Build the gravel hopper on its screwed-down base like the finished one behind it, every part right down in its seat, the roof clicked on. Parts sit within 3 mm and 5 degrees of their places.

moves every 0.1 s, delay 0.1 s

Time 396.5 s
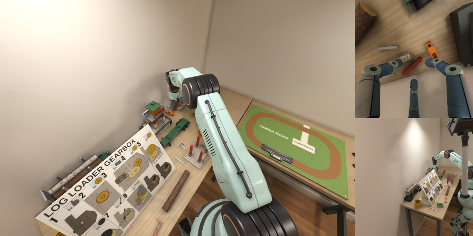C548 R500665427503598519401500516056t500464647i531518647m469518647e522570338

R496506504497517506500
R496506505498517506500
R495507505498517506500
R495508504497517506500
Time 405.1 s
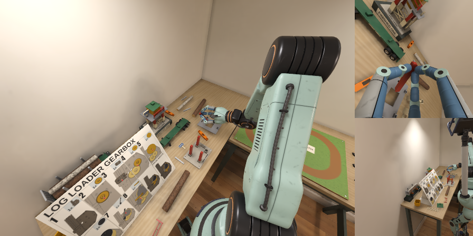C548 R542644382429543556543462582007t500486645i507507643m493507643e566537318

R519499480500511515500
R519499479500511515500
R518499479501512515500
R518500479501512515500
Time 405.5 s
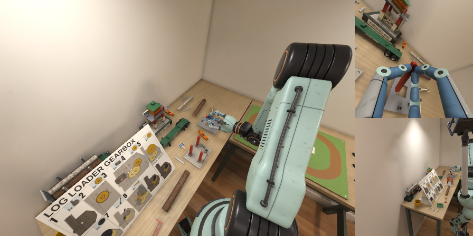C548 R550643374432527568563474573007t500486645i507507643m493507643e575541319

R518500479500511515500
R518500480500511515500
R516501482501511514500
R514502483501510513500
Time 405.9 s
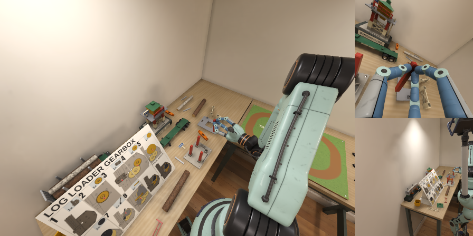C548 R558643365441513580579490560007t500486645i507507643m493507643e586547320

R511502487500507510500
R508502491500504506500
R504502495500502503500
hold
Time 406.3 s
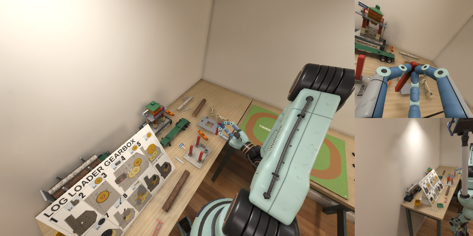C548 R563643360448505585585500552007t500486645i507507643m493507643e593554321

hold
B500501500
B498505500
B495511500
R499499499 B491519500
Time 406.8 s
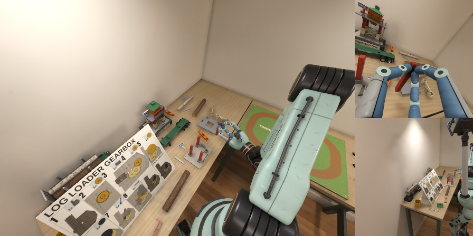C548 R563644360448505585585501552007t500486645i507507643m493507643e594554320

B488526500
B486530500
B486531500
B487530500
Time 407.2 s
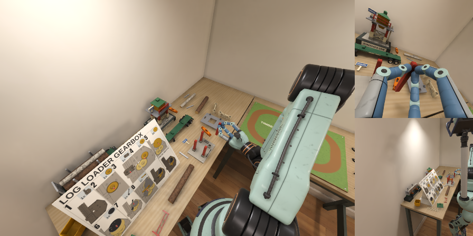C548 R563643360448505585585500552007t500486645i507507643m493507643e594554321

B489526500
B491520500
B495512500
hold
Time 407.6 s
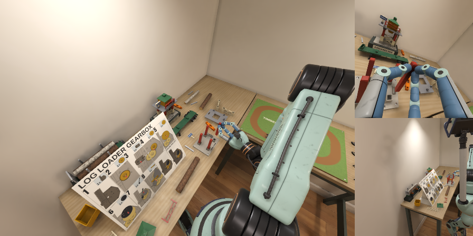C548 R563643360448505585585500552007t500486645i507507643m493507643e594554321

hold
hold
hold
hold
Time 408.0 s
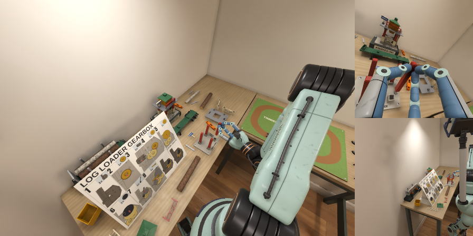C548 R563643360448505585585501552007t500486645i507507643m493507643e594554320

hold
hold
R500508500
R500516500
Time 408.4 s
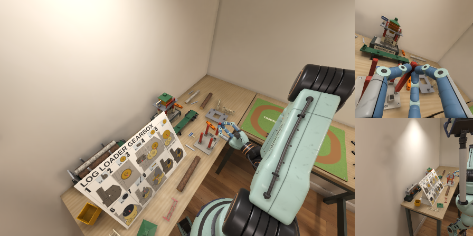C548 R563643360448505585585501552007t500486645i507507643m493507643e594554321

R500518500
R500516500
R500510500
hold
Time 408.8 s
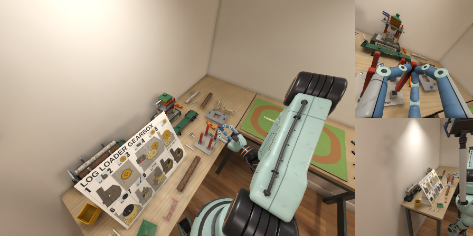C548 R563650360448505585585501552007t500486645i507507643m493507643e596562324

hold
hold
R500504499501500501500
R501507499502500502500
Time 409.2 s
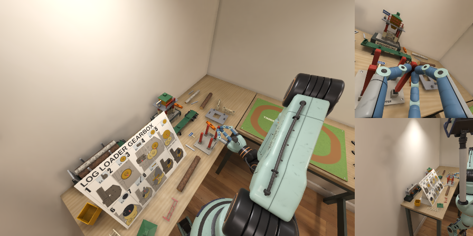C548 R563651360448505585585500552007t500486645i507507643m493507643e597563324

R501508500
R500507500
R500506500
R500506500
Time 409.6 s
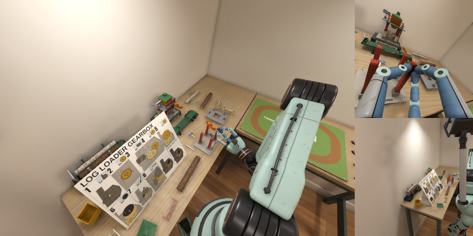C548 R563654360448503585585501552007t500486645i507507643m493507643e598568326

R500507500
R500508500
R500507500
R500506500
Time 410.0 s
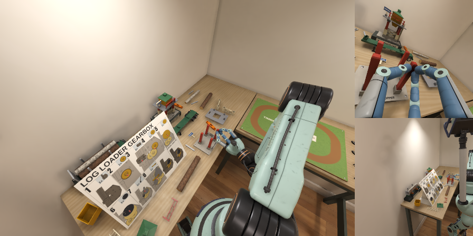C548 R563657360448503585585501552007t500486645i507507643m493507643e599571327

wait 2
R500501500
hold
Rm505494497
Rt500504498i500497499m500497499
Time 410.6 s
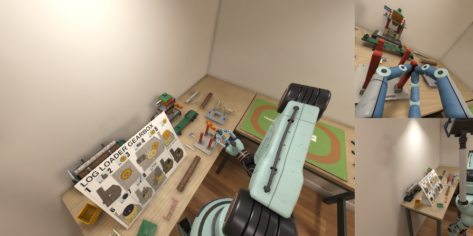C548 R563658360448502585585501552006t500486645i507507643m494507643e600573328

Rt500496501i508502502m492501502
Rt500491502i513505504m486505504
Rt500491502i513505503m486505503
Ri508504502m491504502
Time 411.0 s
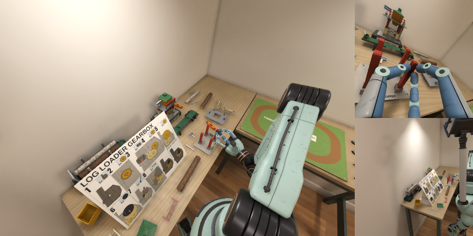C548 R563659360448503585585501552017t500482646i513508645m487508645e600573328

Rm497502500
hold
R501500499
R503500496
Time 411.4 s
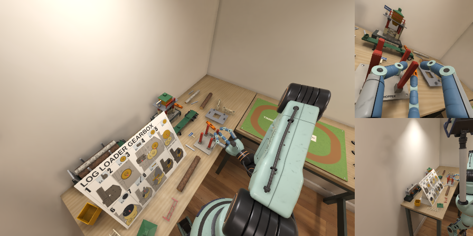C548 R563659360448503585585501552032t500476647i521512647m479512646e600573328

R505499491
R508497486
R510495483
R510493483
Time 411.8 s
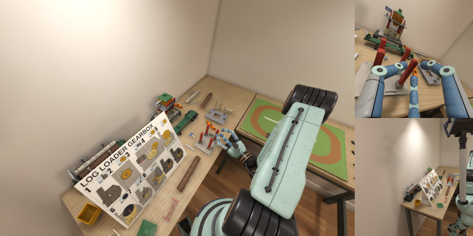C548 R565658356448503585586501552032t500476647i521512647m479512646e604572325

R509492485
R505495491
hold
hold
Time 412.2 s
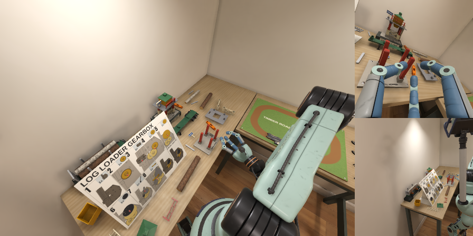C548 R569655350448503585586501552032t500476647i521512647m479512646e609570319

hold
hold
hold
hold
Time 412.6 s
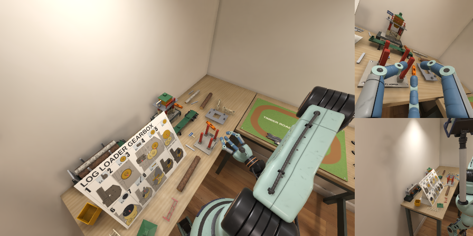C548 R569655350448503585585501552032t500476647i521512647m479512646e609570319

hold
R501494499502498499500t500502499i498499499m501499500
R501488498503496497500t500506498i493496497m506496498
R502488499504492495500t500502499i498498499m501499499
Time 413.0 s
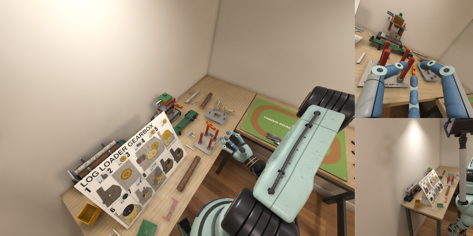C548 R569654350447502585585500553032t500476647i521512646m480512646e609569318

R502490500506489493500t500505499i494496498m505497498
R504493502508487491500t500500501i500500501m500500501
R504494504509486491500t500504499i496498499m505497499
R504495505508486491500t500497501i504502502m497502502
